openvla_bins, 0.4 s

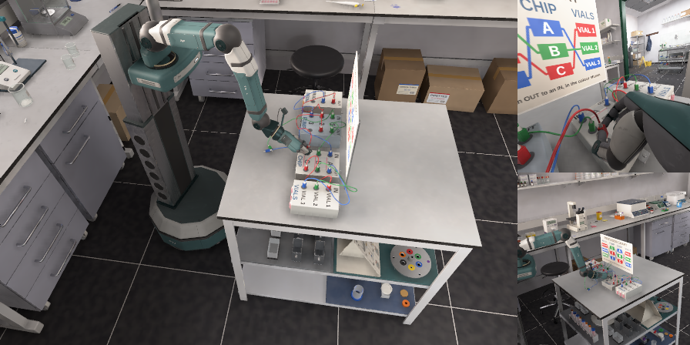R 213 -100 1526, 78 22 59, 32 67 -67, 2, tips 17 34 106, 18 57 108, 6 45 63. Base. Camera 1173, -5 -65 -76

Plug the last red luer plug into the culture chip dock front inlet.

128 130 130 128 128 128 0 128 128 128 128 128 128 128 128 128 128 128 128
